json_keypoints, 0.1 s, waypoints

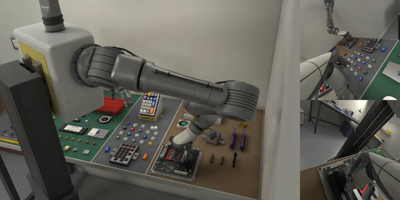R 354 -276 35, -2 1 -100, -86 52 2, 0, tips 18 40 122, 19 63 123, 7 48 68, -11 46 60. L 378 192 133, 0 0 -100, -14 99 0, 104, tips 9 10 133, 25 -112 135, 7 -113 135, -11 -113 131. Base. Camera -307 -903 880, 54 67 -51, 75 -66 -7
{"right": {"points": [356.4, -276.4, 155.4, 363.0, -280.9, 35.3, 345.9, -270.5, 35.6], "thumb": [18.0, 40.0, 121.8], "index": [19.0, 62.7, 123.0], "middle": [6.8, 48.1, 68.1], "ring": [-10.7, 46.3, 60.4]}, "left": {"points": [377.8, 192.1, 253.1, 369.5, 252.8, 132.8, 386.8, 130.3, 133.4], "thumb": [8.8, 9.9, 133.1], "index": [24.9, -112.5, 134.8], "middle": [6.5, -112.6, 135.3], "ring": [-11.3, -113.2, 131.3]}, "base": [0.0, 0.0, 0.000]}

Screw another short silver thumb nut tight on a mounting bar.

{"right": {"points": [356.6, -279.7, 155.7, 360.6, -285.6, 35.5, 349.8, -268.8, 36.0], "thumb": [21.8, 71.3, 103.8], "index": [25.7, 32.9, 101.6], "middle": [6.8, 47.9, 68.3], "ring": [-10.6, 46.2, 60.5]}, "left": {"points": [377.7, 192.8, 253.0, 369.4, 253.5, 132.7, 386.7, 131.0, 133.3]}}
